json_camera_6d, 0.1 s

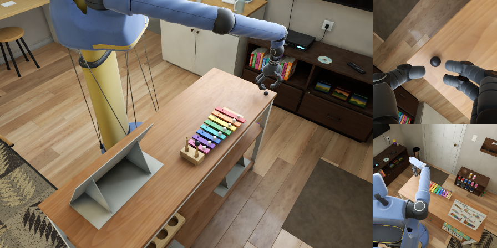R 509 -227 1785, -1 72 69, -99 8 -10, 34, tips 0 -29 158, 15 27 160, -15 27 160. Base. Camera 1131, 1 -72 -70
{"arm": {"position": [0.509, -0.227, 1.785], "rotation": [0.126, 0.685, -0.717, -0.992, 0.082, -0.097], "gripper": 0.034, "thumb": [0.000, -0.029, 0.158], "index": [0.015, 0.027, 0.160], "middle": [-0.015, 0.027, 0.160]}, "base": [0.000, 0.000, 0.000]}

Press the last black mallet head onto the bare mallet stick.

{"arm": {"position": [0.509, -0.214, 1.796], "rotation": [0.126, 0.685, -0.717, -0.992, 0.081, -0.097], "gripper": 0.034, "thumb": [0.000, -0.030, 0.158], "index": [0.015, 0.028, 0.160], "middle": [-0.015, 0.027, 0.160]}, "base": [0.000, 0.000, 0.000]}
